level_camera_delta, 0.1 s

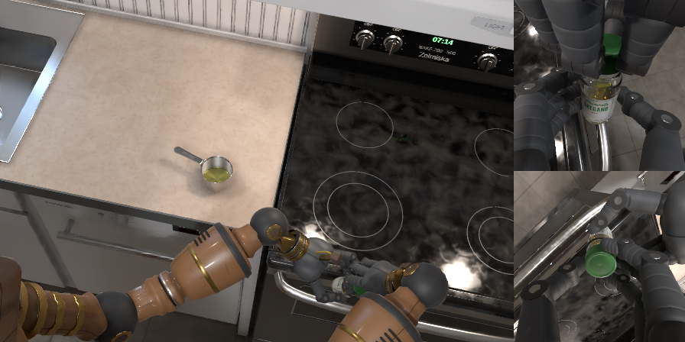R 289 1136 454, -22 91 34, -68 -40 62, 32, tips 0 -24 144, 23 10 146, 0 26 145, -23 10 146. L 270 1189 477, 76 59 -27, -47 19 -86, 35, tips 0 27 144, 23 -25 147, 0 -26 146, -23 -26 146. Camera 1306, 6 84 54, 100 -7 0

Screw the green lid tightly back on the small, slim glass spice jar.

R501503499488547518485t500527489i500486494m500481494r500490496 L501499499500500500485t500471488i500515496m500518494r500519493
